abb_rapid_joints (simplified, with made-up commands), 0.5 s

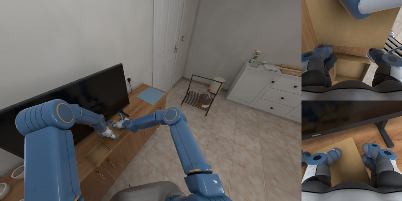R joints 4 82 32 83 8 -24 34, 621 166 91, 63 58 -52, 56 -80 -21, 41, tips 0 -32 116, 15 30 117, -14 33 118. L joints 2 49 -13 98 -16 25 66, 513 239 76, 9 -3 -100, -47 -88 -2, 72, tips 0 48 116, 14 -47 117, -15 -46 117. Torso joints 173. Camera 64 -14 777, 75 -12 -65, -16 -99 0
T_ROB_R: MoveAbsJ [4.4,82.2,32.5,83.1,8.5,-23.6,33.7], v10, fine, tool0;
T_ROB_R: g_MoveTo 41.4;
T_ROB_R: Set_thumb [0.0,-32.1,115.5];
T_ROB_R: Set_index [15.3,30.3,117.4];
T_ROB_R: Set_middle [-14.5,33.4,117.8];
T_ROB_L: MoveAbsJ [1.6,49.5,-13.3,98.4,-16.3,25.2,66.0], v10, fine, tool0;
T_ROB_L: g_MoveTo 72.4;
T_ROB_L: Set_thumb [0.0,48.2,116.0];
T_ROB_L: Set_index [13.9,-47.1,117.4];
T_ROB_L: Set_middle [-15.3,-46.5,117.2];
Set_torso [173.2];

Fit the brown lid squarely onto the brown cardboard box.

T_ROB_R: MoveAbsJ [-1.0,83.7,34.5,96.9,9.9,-44.8,35.7], v300, fine, tool0;
T_ROB_R: g_MoveTo 37.6;
T_ROB_R: Set_thumb [0.0,-32.3,115.6];
T_ROB_R: Set_index [15.3,31.0,117.5];
T_ROB_R: Set_middle [-16.9,24.8,115.5];
T_ROB_L: MoveAbsJ [8.7,39.3,-15.5,116.3,-20.5,12.3,58.2], v200, fine, tool0;
T_ROB_L: g_MoveTo 73.1;
T_ROB_L: Set_thumb [0.0,49.2,115.2];
T_ROB_L: Set_index [17.0,-47.2,117.3];
T_ROB_L: Set_middle [-14.7,-46.2,117.2];
